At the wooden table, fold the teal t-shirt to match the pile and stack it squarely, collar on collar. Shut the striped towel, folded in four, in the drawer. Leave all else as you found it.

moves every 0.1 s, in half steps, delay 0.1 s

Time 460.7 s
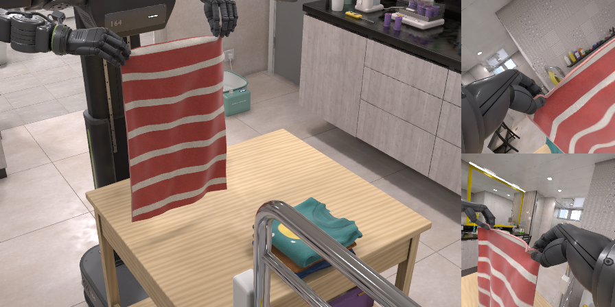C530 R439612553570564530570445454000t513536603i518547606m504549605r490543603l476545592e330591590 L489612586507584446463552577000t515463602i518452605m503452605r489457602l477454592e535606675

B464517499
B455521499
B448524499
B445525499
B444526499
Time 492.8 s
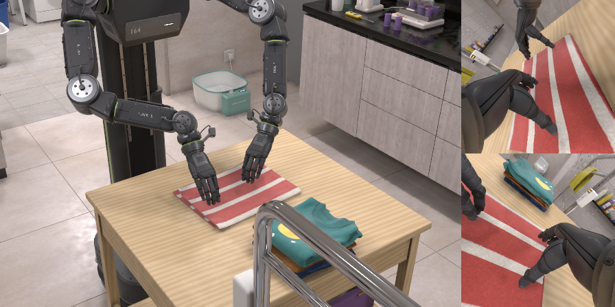C530 R482728591505600498544496410081t513490603i518588605m503589605r489590602l477587586e396670629 L513728617497600497551504586081t512510603i518411604m503411605r489410602l477415587e524631688

R508508502500504504500 L497508496
hold
hold
hold
hold
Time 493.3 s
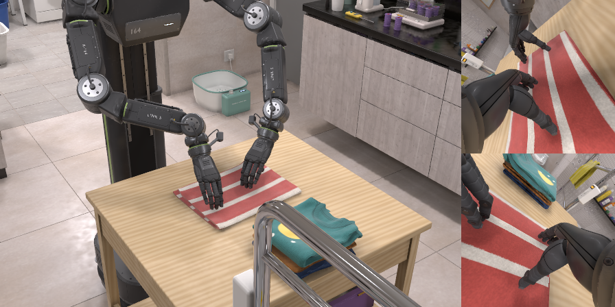C530 R484731590501600499541498409081t512489603i518588605m503589605r489590602l477586587e401670630 L513731616499600498556502583081t512510603i518411604m503411605r489410602l477412586e521635686

hold
R499502502 L499502502
R499504502 L499504502
R498508504 L499508502
R496510503 L499510502e495522504
R497514501 L498514504e495526504
R497514501 L498514504e495526504
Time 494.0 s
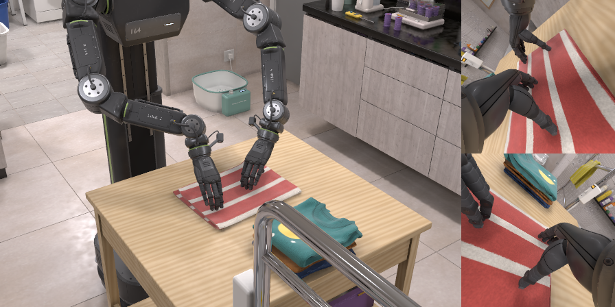C530 R484732591501600499541498409081t512489603i518588605m503589605r489590602l477586587e402670631 L513732615499600498556502583081t512510603i518411604m503411605r489410602l477412586e521637686

R499512502 L499512502e494524503
R499508502 L498510504e495522504
R499506502
Lt501500500
Ri500501500
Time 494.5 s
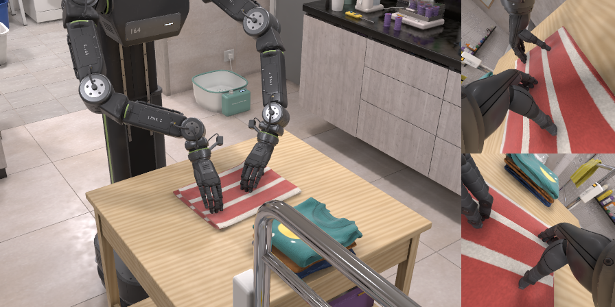C530 R484734590501600498541498409081t512489603i518588605m503590605r489590602l477586587e402671631 L513734616499600498556502583081t512510603i518411604m503410605r489410602l477412586e520640687

hold
Rt501501500m501500500
Lm501500500
Ri499501500
R499502502500498500500 L497504505501498498500
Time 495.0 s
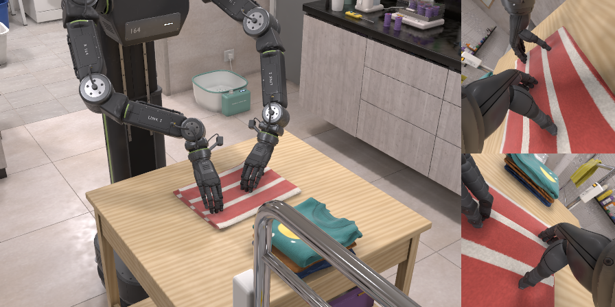C530 R484734590501600498541498409081t512489603i518589604m503590605r489590602l477587587e403671631 L513734616499600498556502583081t512510603i518411604m503410605r489410602l477412586e520640687

R499504502500494500500 L494504508501494498500t501502499i499501500
R500504500500492500500 L492504511500492500500t501503498
R500502500500490500500 L489502512500490500500t501504498m500501501e513498509
R502502501500488500500t500502501 L488502514500488500500
R502502501500486500500i501501500 L488502514502488501500t501501499i500503501
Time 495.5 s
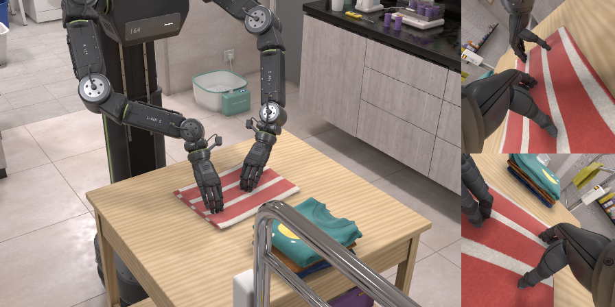C530 R484734590501600498545498411081t514488603i517589604m503590605r489590602l477587586e402671631 L512735617499600498552502586081t512513601i517411604m503409605r489410602l477412586e522639688

R502502501500486500500t499503501 L487502516502486501500i500504502m501503501
R500502500500484500500 L486502518502486501500t502500500i501505502
R500504500500482500500t499503500 L484502518502484501500i501506501
R500504500500482500500 L484502518502484501500t501501500i501506501
R502502501500480500500t498503500 L481502519502482501500m501503500
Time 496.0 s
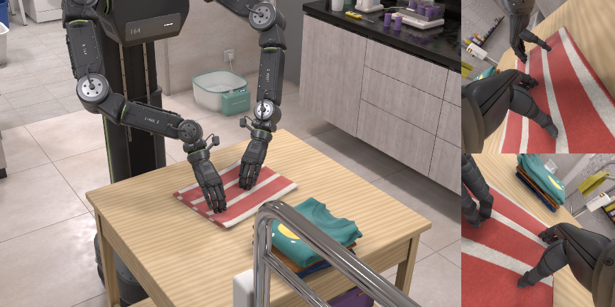C530 R485734590501600498554498416081t514489603i518590604m503590605r489590602l477587586e401670630 L510734619499600498543502590081t513514601i518415605m503410605r489410602l477412586e525637690

R504502502500480500500t498504501 L481504519500480500500i500504501
R504502502500478500500t498504501 L480504521501480498500i500504501
R504502502500478500500t498504501i500499500 L480502521503478499500i500505501
R504502502500478500500t498505501 L479502523503478499500i500505501
R504502502500476500500 L477502522502476501500i500506501
